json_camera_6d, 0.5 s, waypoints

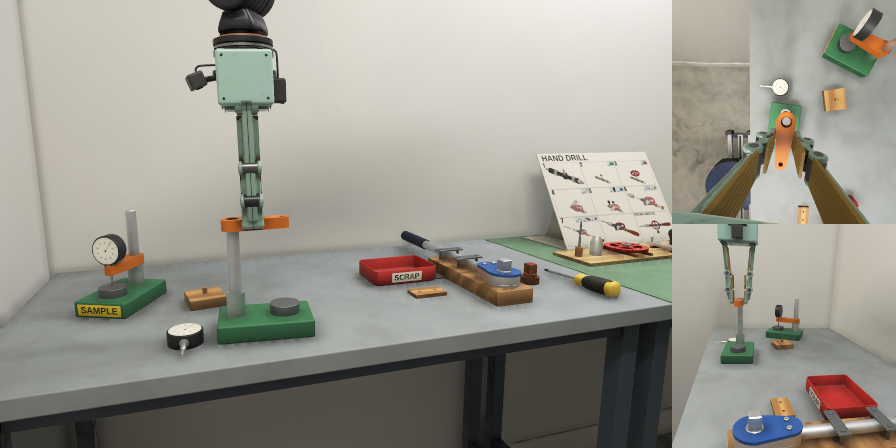R -134 -20 770, 2 98 18, -18 -17 97, 32. Camera 317, -1 -98 -18
{"arm": {"position": [-0.134, -0.020, 0.770], "rotation": [-0.984, 0.054, -0.169, -0.176, -0.175, 0.969], "gripper": 0.032}}

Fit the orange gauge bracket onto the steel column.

{"arm": {"position": [-0.134, 0.042, 0.781], "rotation": [-0.984, 0.051, -0.170, -0.176, -0.177, 0.968], "gripper": 0.000}}
